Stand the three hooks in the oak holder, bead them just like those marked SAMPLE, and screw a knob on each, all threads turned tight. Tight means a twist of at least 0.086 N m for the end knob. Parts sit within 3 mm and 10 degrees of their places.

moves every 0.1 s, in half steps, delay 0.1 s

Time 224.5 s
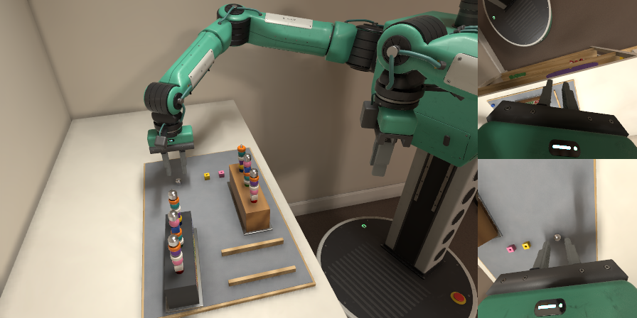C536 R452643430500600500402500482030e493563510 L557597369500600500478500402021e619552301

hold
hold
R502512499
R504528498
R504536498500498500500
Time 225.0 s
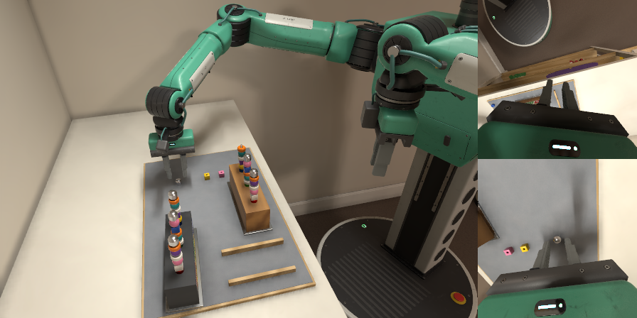C536 R452645429500600500402500482030e493563510 L557597369500600500478500402021e619552301

R502530499
R502518499
R503504501
hold
R501496502500500500482
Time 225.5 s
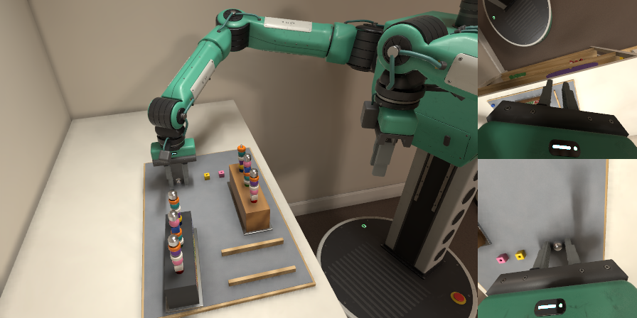C536 R452650429500600500402500482030e492567509 L557597369500600500478500402021e619552301

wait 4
R503498501500500500494
hold
hold
R506484499500496500500
R511466499500488500500
R527452495498462501500
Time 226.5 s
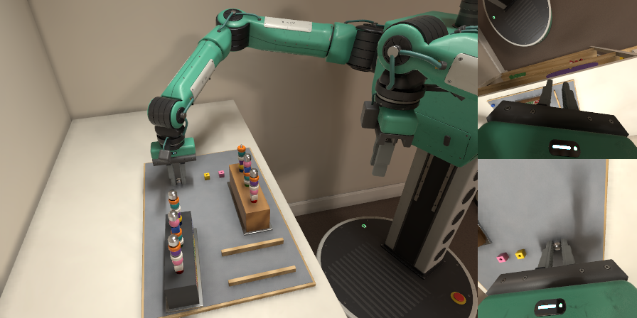C536 R452650429500600500402500480017e492566509 L557597369500600500478500402021e619552301

R545446492500436500500
R556444491501420502500
R560442489501412502500e507476512
R562442490500408500500e506474508
R561442488502408499500
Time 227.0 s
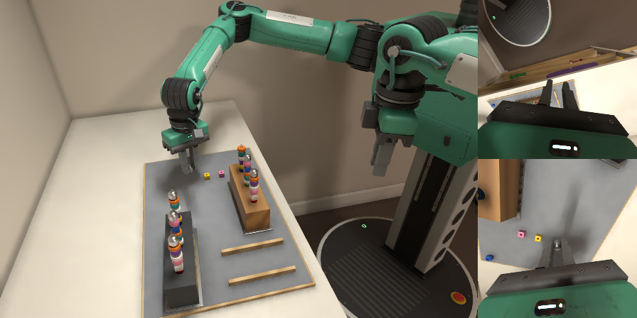C536 R465635427499600500434499425017e495559514 L557597369500600500478500402021e619552301

R562442490502408499500
R561442491502410499500
R561442491500410500500e504480500
R561442491500410500500e504480500
R562442490500410500500e504480495
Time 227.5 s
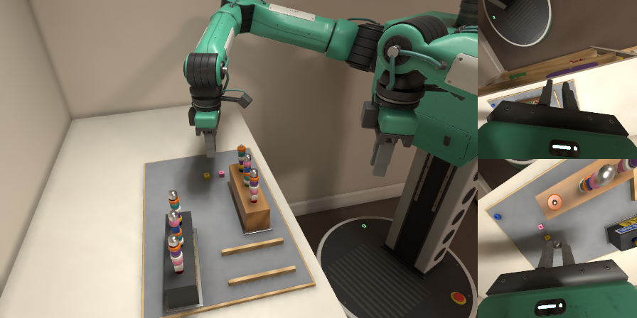C536 R479622425500600500503500400017e496555516 L557597369500600500478500402021e619552301

R561444488502410499500
R558446490503414501500
R552452491500422500500
R537470494500444500500
R523492497500466500500
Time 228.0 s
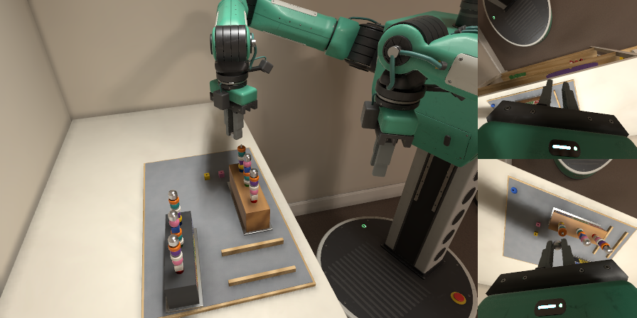C536 R495607422500600499576500435017e497551516 L557597369500600500478500402021e619552301

R511502499
R504500500500496500500
R503498501
hold
R503502501500500500490e501494497
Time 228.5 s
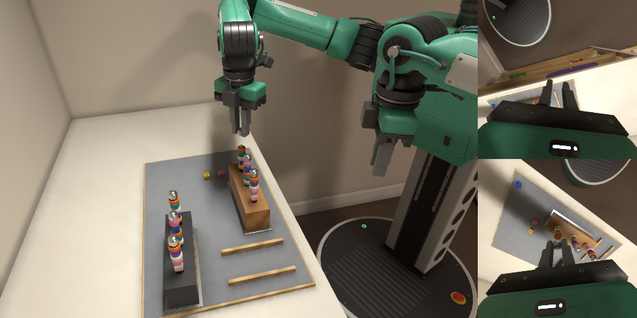C536 R496607422500600500582500443017e497551515 L557597369500600500478500402021e619552301

R502518499
R503532496
R504528498
hold
hold
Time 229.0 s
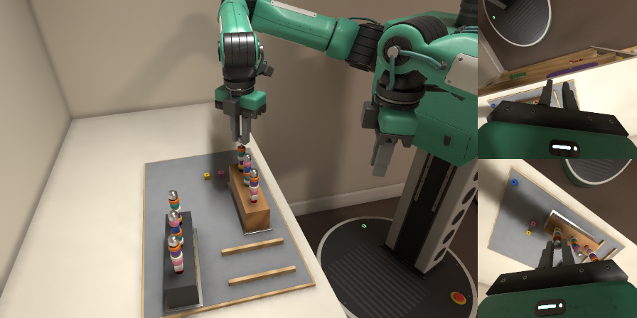C536 R497612422500600500582500443017e496552515 L557597369500600500478500402021e619552301

hold
hold
hold
R500500500
R502502499
R502506499
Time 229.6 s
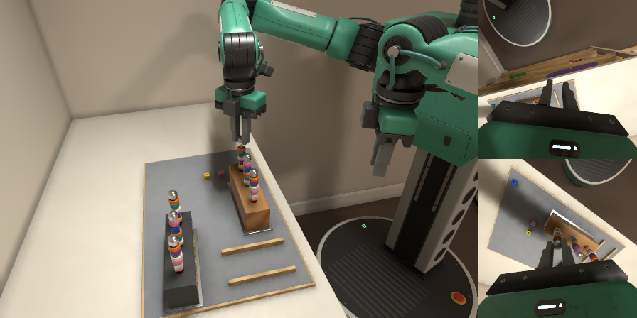C536 R496612422500600500582500443017e496553515 L557597369500600500478500402021e619552301

R502508499
R500510500
R503510501
R503508501
R503504501
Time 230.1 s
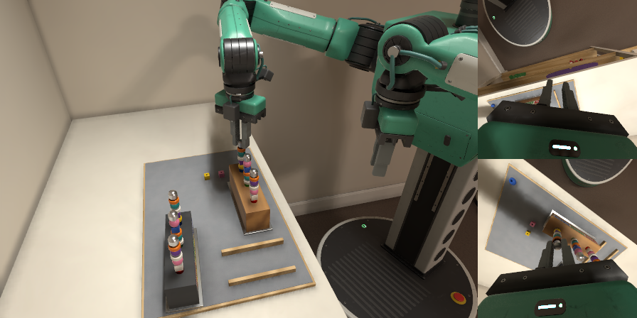C536 R497615421500600500582500443017e496554514 L557597369500600500478500402021e619552301

hold
hold
R500500500500546500500
R500500500500590500500e503486496
R501502502500612500500
R503500501500612500500
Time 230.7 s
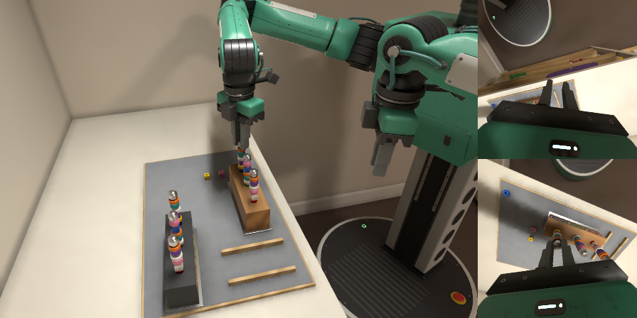C536 R496615421500600500553500415017e496552514 L557597369500600500478500402021e619552301

R503500501500612500500e503488496
R502500499497612499500
R502500499497612499500e504484495
R503500501497610499500
R503500501499612498500
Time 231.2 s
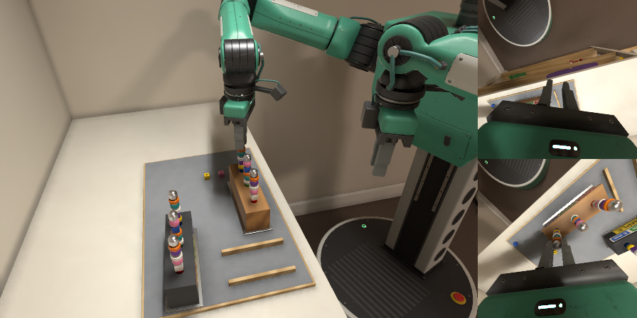C536 R496615421500600500465500406017e497549514 L557597369500600500478500402021e619552301

R502500499499610498500e503484494
R502500499499610498500
R503500501500612500500
R503500501500612500500e505482493
R503500501500612500500
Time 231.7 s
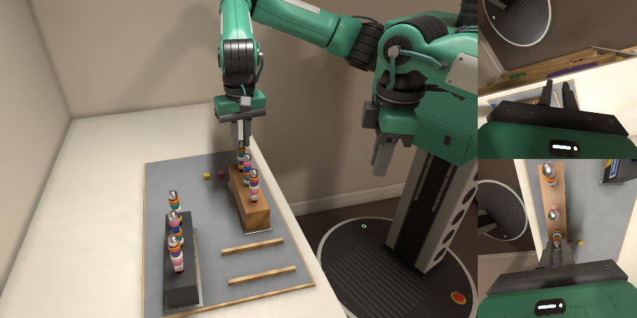C536 R496615421500600500400500490017e499543513 L557597369500600500478500402021e619552300

R502500499500610500500e507478492
R502500499497610499500
R502500499497612499500e508478494
R503500501499612498500
R503500501499612498500
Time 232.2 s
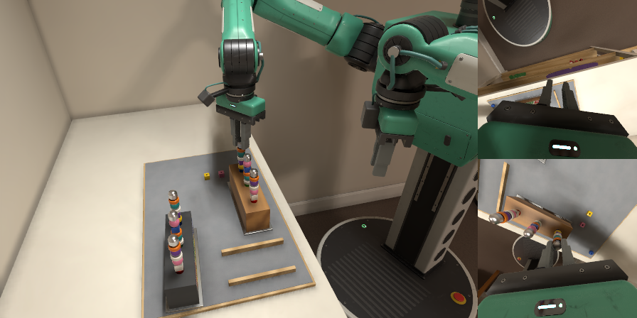C536 R496615421500600500438500579017e501538512 L557597369500600500478500402021e619552301

R502500499499612498500e510476488
R502500499499610498500
R502500499500610500500e501496493
R503500501500612500500
R503500501499612498500
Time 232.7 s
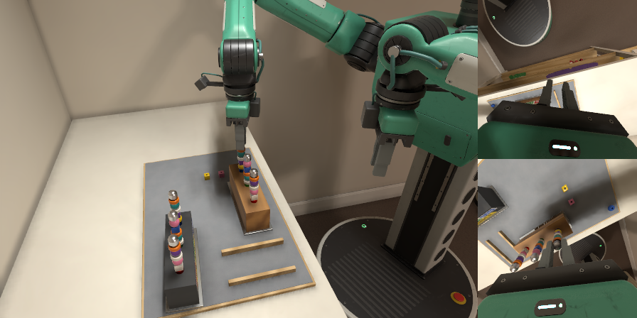C536 R496615421500600500534500594017e503533510 L557597369500600500478500402021e619552301

R503500501497612499500
R502500499499606498500
R502500499500566500500
R500500500500526500500
hold
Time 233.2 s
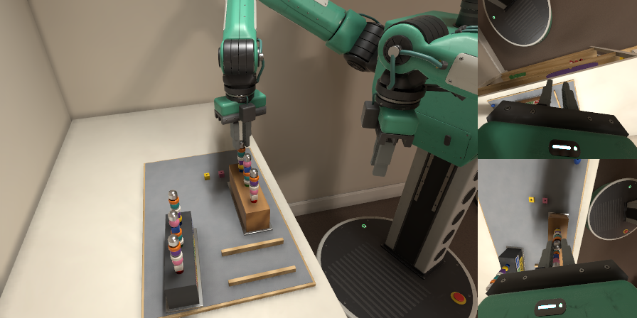C536 R496615421500600500591500542017e505530509 L557597369500600500478500402021e619552301

hold
R503500501500498500510
hold
hold
hold
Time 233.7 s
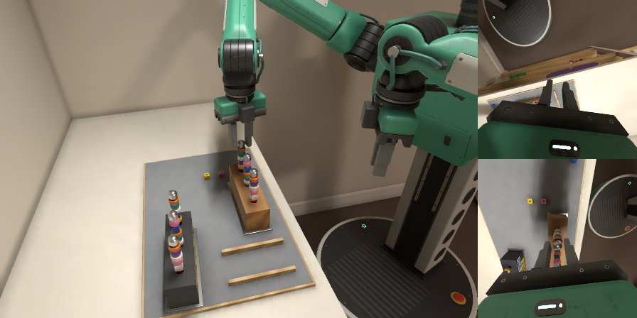C536 R496616421500600500591500541027e505530509 L557597369500600500478500402021e619552301

R503496501498492501500
R501498502498456501500
R501498502501414502500
R500498500501392502500e488524502
R502498499501388502500
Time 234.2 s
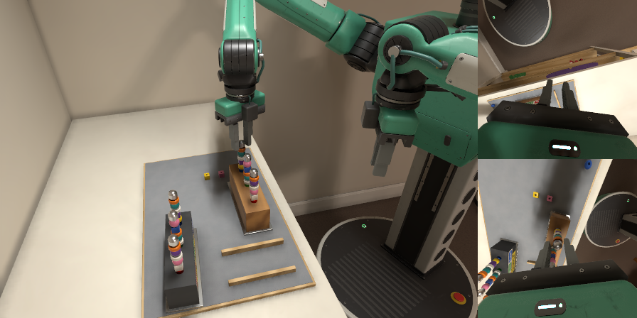C536 R496616421500600500567500574027e503533511 L557597369500600500478500402021e619552300

R503498501501386502500
R504500503501386502500
R501498502501388502500e490524503
R503498501501386502500
R503498501501388502500
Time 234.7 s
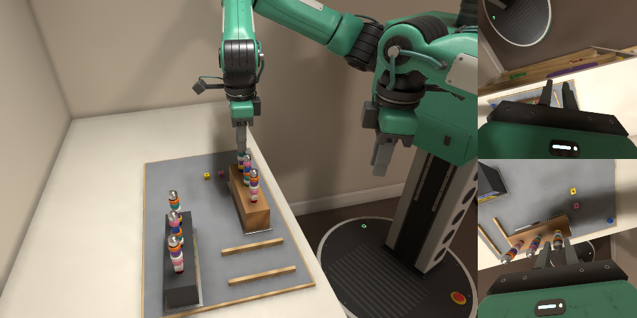C536 R496616422500600500482500598027e501539512 L557597369500600500478500402021e619552300

R503500501500388500500e490524503
R501498502500388500500
R501498502501386502500
R503498501501388502500e493518499
R503498501501388502500
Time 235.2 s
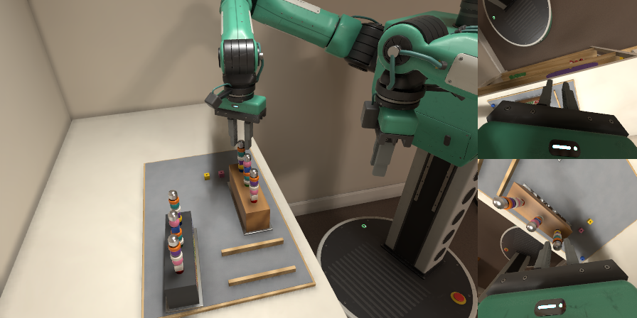C536 R496616422500600500403500526027e498546514 L557597369500600500478500402021e619552301

R502498499500388500500
R503500501500386500500e495518498
R501498502501388502500
R503498501501388502500
R503498501501386502500e494518497
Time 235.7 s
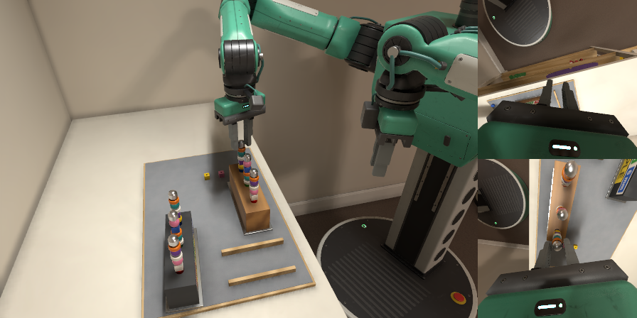C536 R496615422500600500427500431027e497550514 L557597369500600500478500402021e619552301

R502498499500386500500
R502498499500386500500e495514498
R503500501501388502500
R503500501501388502500
R503498501501392502500e496514497
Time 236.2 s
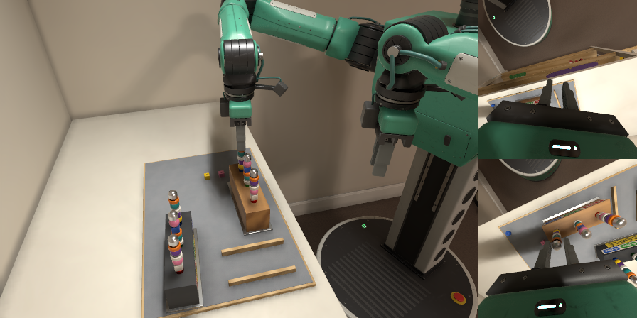C536 R497616422500600500522500402027e496554515 L557597369500600500478500402021e619552300

R500498500500418500500
R503498501500448500473
R503498501500476500500
R503498501501492502500
hold
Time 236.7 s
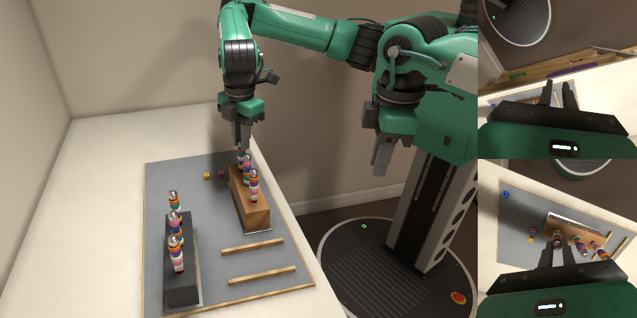C536 R497616422500600500569500427017e495556515 L557597369500600500478500402021e619552301

hold
hold
R501498502500544500500
R501498502499586498500e503488496
R503498501499604498500
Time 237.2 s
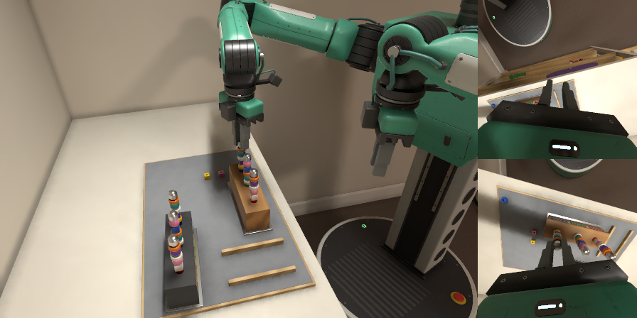C536 R496616422500600500545500410017e496555515 L557597369500600500478500402021e619552301

R503498501500606500500
R502498499500608500500e502486495
R502498499499608498500
R502498499499608498500e503484494
R503498501500608500500
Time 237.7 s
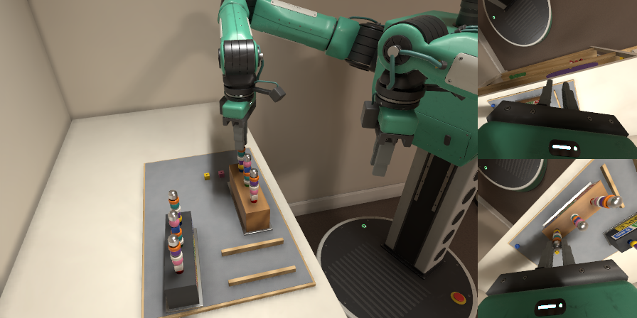C536 R496616422500600500452500413017e497551514 L557597369500600500478500402021e619552300

R503498501498608501500
R503498501498606501500e504486498
R502498499499608498500
R502498499499608498500e505480493
R502498499499606498500
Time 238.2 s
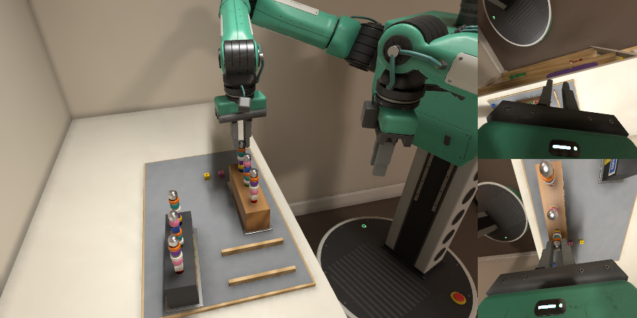C536 R496616422500600500400500491017e498546514 L557597369500600500478500402021e619552301

R503498501500606500500
R503498501500606500500
R503498501498606501500e506480495
R503498501499606498500
R502498499499606498500
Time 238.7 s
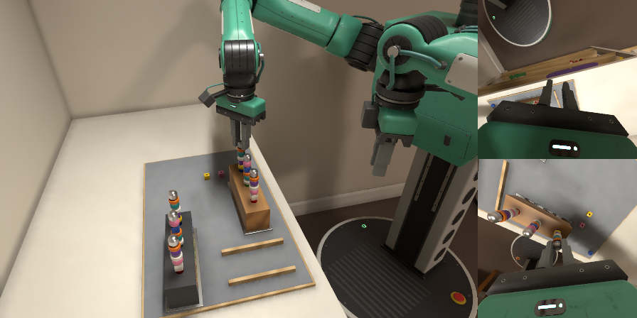C536 R497616422500600500436500577017e499542513 L557597369500600500478500402021e619552301

R502498499499608498500e506480490
R502498499500606500500
R504498500498606501500
R503498501497608499500e510478493
R502498499497606499500
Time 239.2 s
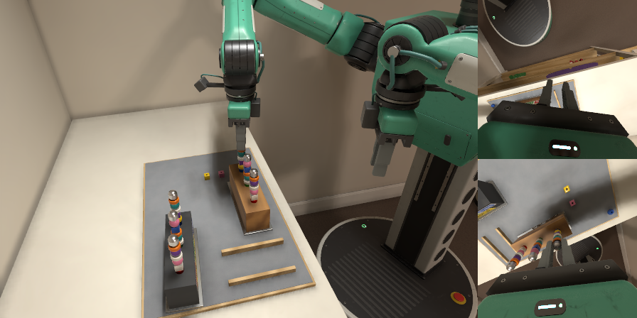C536 R497616422500600500527500596017e502536512 L557597369500600500478500402021e619552300

R502498499499608498500
R502498499499606498500
R502498499499600498500e511474487
R502498499500564500500
hold
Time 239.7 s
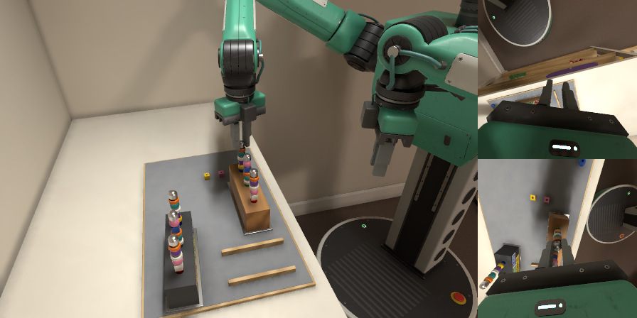C536 R496616422500600500589500545017e504531510 L557597369500600500478500402021e619552300

hold
hold
R503498501498500501510
R503498501498500501509
R503498501500500500500
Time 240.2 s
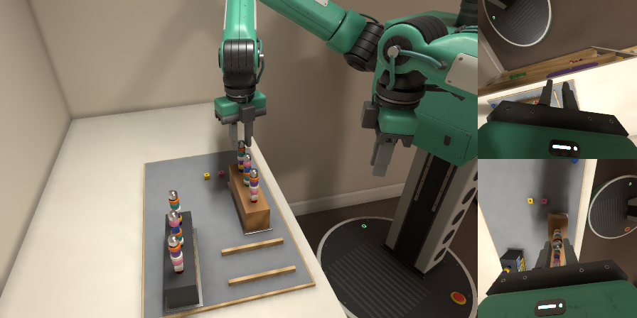C536 R497616421500600500591500541026e505530509 L557597369500600500478500402021e619552300

hold
R501498502500476500500
R501498502500432500500
R501498502501398502500
R501498502501388502500
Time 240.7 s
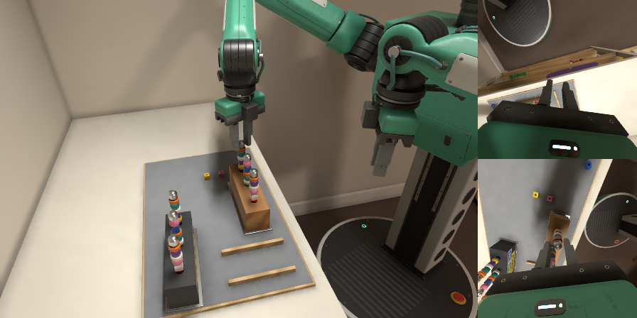C536 R496616422500600500566500575026e503533511 L557597369500600500478500402021e619552300

R503498501501386502500e488526504
R503498501501388502500
R503498501500386500500
R503500501500386500500e488526504
R501500502501388502500
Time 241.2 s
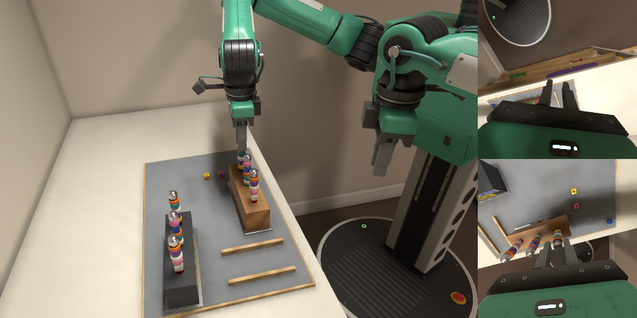C536 R497616422500600500470500595026e500540512 L557597369500600500478500402021e619552300

R503498501499386503500
R503498501500386500500e492522502
R501498502500386500500
R502498499501386502500
R502500499501386502500e493518499
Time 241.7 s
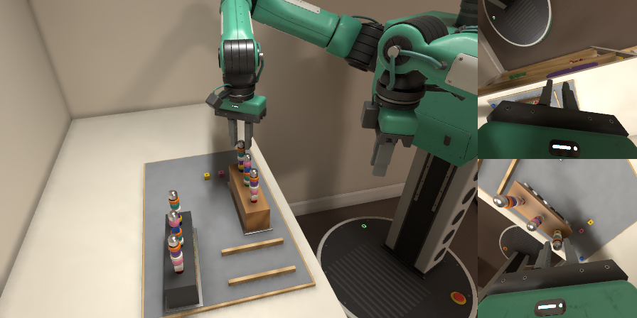C536 R496616422500600500406500533026e499544514 L557597369500600500478500402021e619552301

R502498499501386502500
R503498501500388500500
R503498501500386500500e494518501
R501498502500384500500
R501498502501386502500
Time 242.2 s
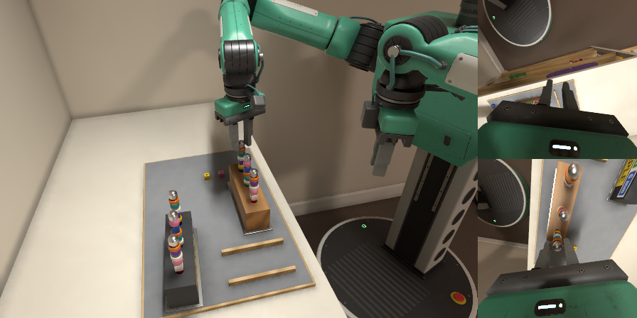C536 R497616422500600500430500428026e497550514 L557597369500600500478500402021e619552301

R503500501501386502500e495516498
R503498501501386502500
R503498501500388500500
R503500501500386500500e496514497
R500498500501386502500
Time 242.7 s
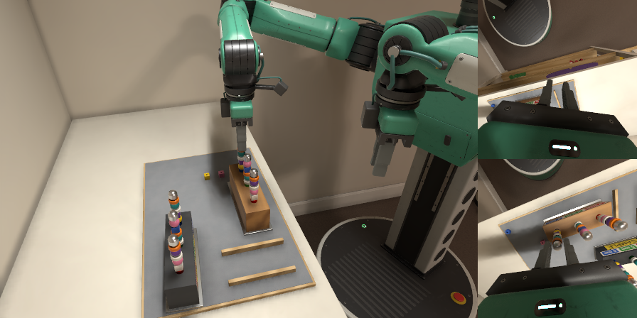C536 R497616422500600500526500403026e496554515 L557597369500600500478500402021e619552300

R502496499501402502500
R503498501500432500500
R503500501500462500474
hold
hold
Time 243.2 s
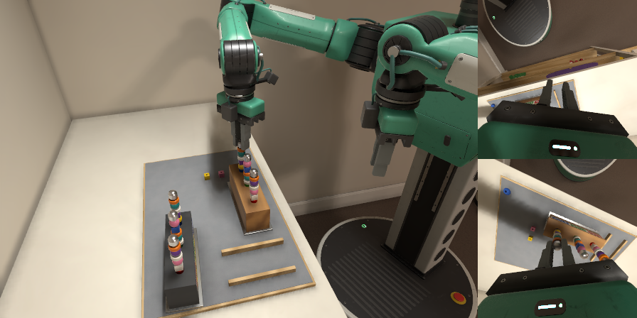C536 R497616422500600500572500431017e495556515 L557597369500600500478500402021e619552301

R503498501500500500500
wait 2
R502498499500544500500e501490497
R502498499500588500500
R503498501500606500500
R503498501497608499500e504486498
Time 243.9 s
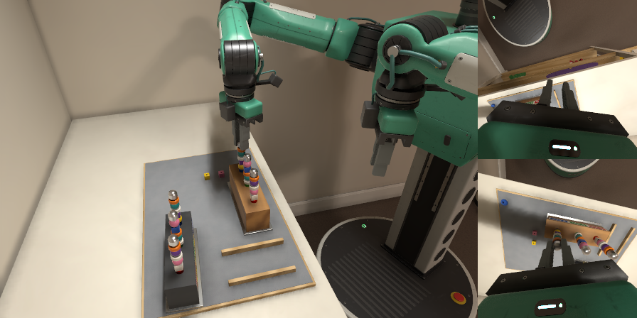C536 R497616422500600500539500408016e496554514 L557597369500600500478500402021e619552301

R503498501497606499500
R502498499499606498500
R502498499499608498500e503486494
R502498499500608500500
R503498501500608500500
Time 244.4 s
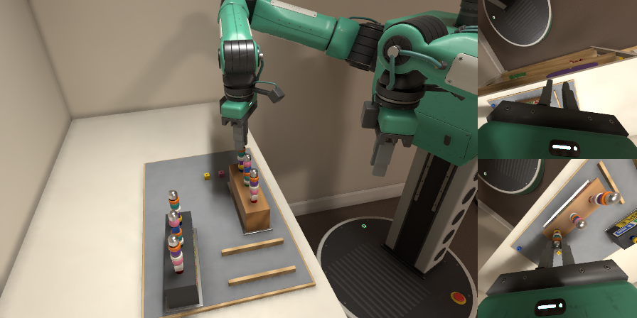C536 R496616422500600500446500416016e497550514 L557597369500600500478500402021e619552301

R503498501497608499500e504488498
R503498501497608499500
R503498501500608500500
R502498499500608500500e504482491
R502498499499608498500
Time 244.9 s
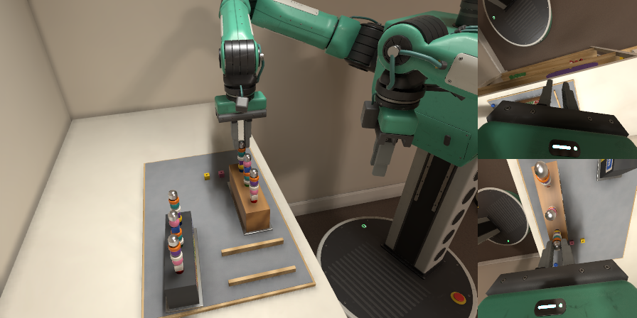C536 R497616422500600500400500498017e498546514 L557597369500600500478500402021e619552301

R503498501499608498500
R503498501499608498500e505480493
R503498501499608498500
R502498499499610498500
R502498499500608500500e507480492
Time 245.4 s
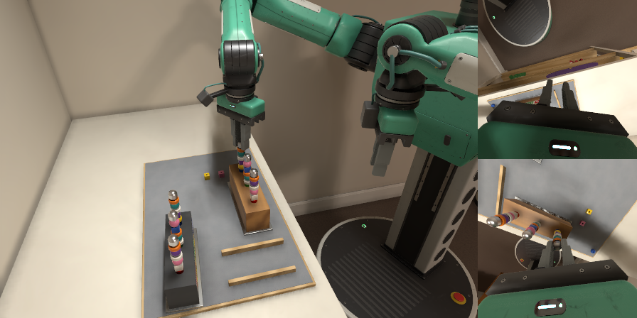C536 R497616422500600500443500582017e500541513 L557597369500600500478500402021e619552300

R502498499500608500500
R502498499500608500500
R502498499497608499500e509478491
R503498501497606499500
R503498501499608498500
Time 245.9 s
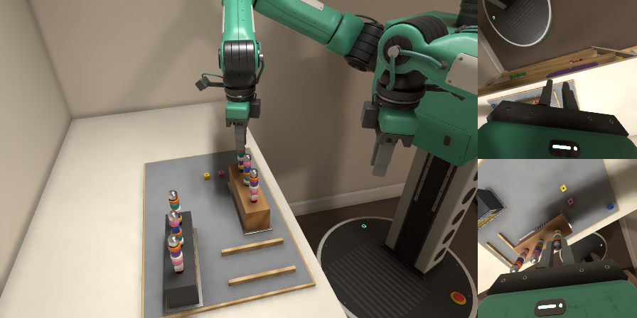C536 R496616422500600500527500596017e502537511 L557597369500600500478500402021e619552301

R502498499499608498500e510474485
R502498499500600500500
R503498501500564500500
R503498501500526500500
hold
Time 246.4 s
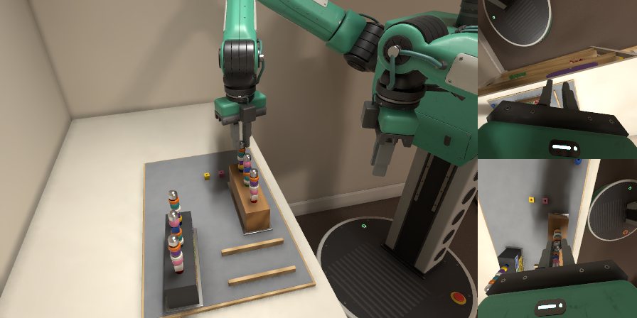C536 R496616422500600500591500541017e504530509 L557597369500600500478500402021e619552301

hold
R503498501500500500510
hold
hold
hold
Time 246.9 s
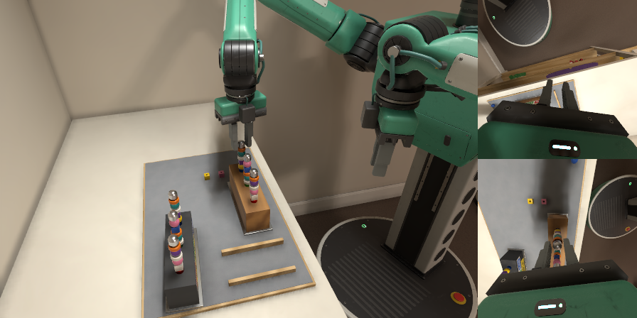C536 R497616422500600500591500541027e504530509 L557597369500600500478500402021e619552301

R500498500500492500500
R501498502500456500500
R503498501500418500500
R503498501501398502500
R501498502501394502500e488524504
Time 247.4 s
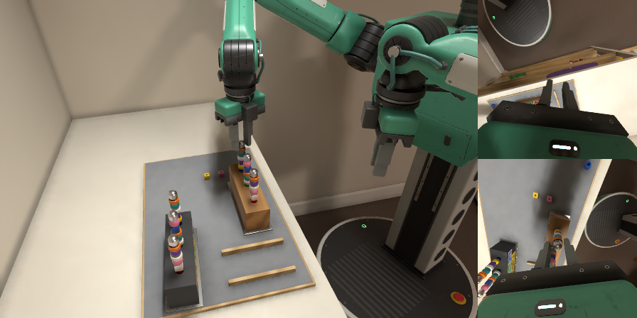C536 R497616422500600500568500573027e502534511 L557597369500600500478500402021e619552300

R503498501501392502500
R503498501500392500500
R503500501500392500500
R500498500500392500500e492520502
R503498501501392502500
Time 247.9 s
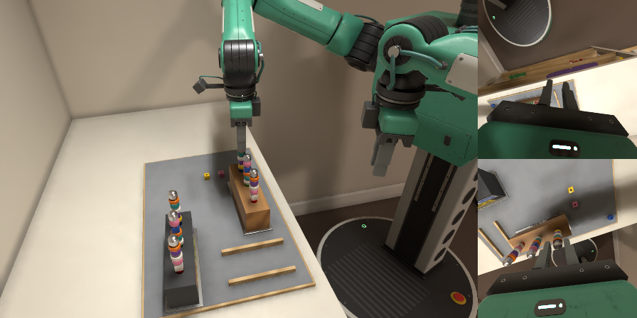C536 R497616422500600500488500599027e500540512 L557597369500600500478500402021e619552300

R503498501499394503500
R503498501500394500500
R501498502500392500500e493518499
R500500500501392502500
R502498499499392503500
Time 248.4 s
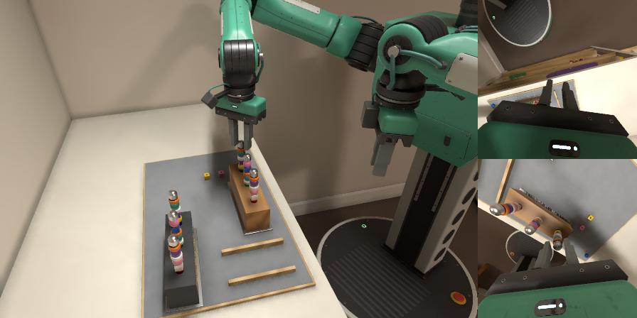C536 R496616422500600500407500537027e498545514 L557597369500600500478500402021e619552301

R503498501500392500500e493518499
R503498501500392500500
R503498501501394502500
R503500501501394502500e495516498
R501498502501394502500
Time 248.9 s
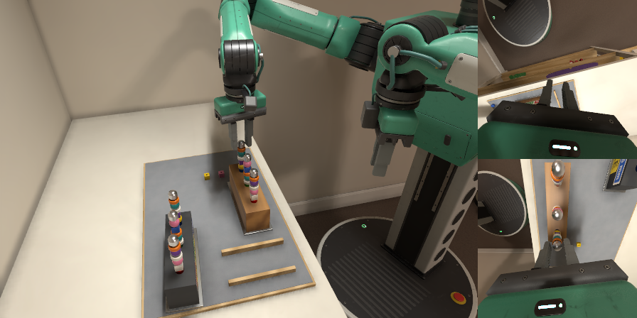C536 R497616422500600500413500452027e497549514 L557597369500600500478500402021e619552300

R501498502500394500500
R503498501500392500500e495516496
R502498499501392502500
R502498499501394502500
R503500501501394502500e496512497
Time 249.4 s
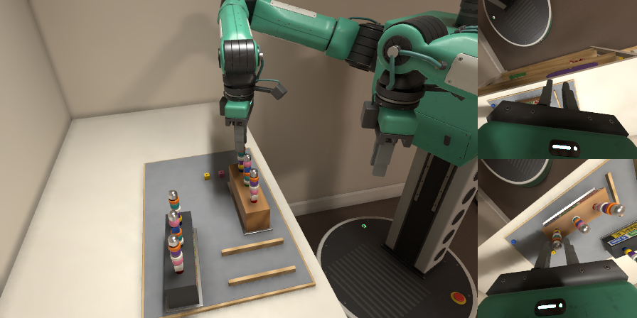C536 R497616422500600500501500400027e496554514 L557597369500600500478500402021e619552300

R503498501500394500500
R503498501500398500500
R503498501500420500500
R501498502501448502473e498504496
R502498499501474502500
